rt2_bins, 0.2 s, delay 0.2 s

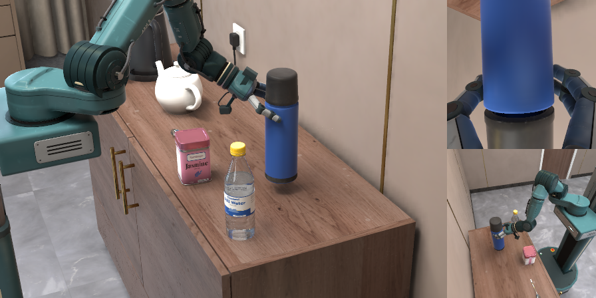R 580 -40 206, 69 -48 -54, 57 82 0, 65, tips 0 -43 123, 10 36 123, -10 36 123. Camera -95 -1437 899, 32 83 -45, 93 -38 -4

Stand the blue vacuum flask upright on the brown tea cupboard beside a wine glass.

0 92 129 125 127 127 120 133 128 128 128 128 128 128 128 128 128
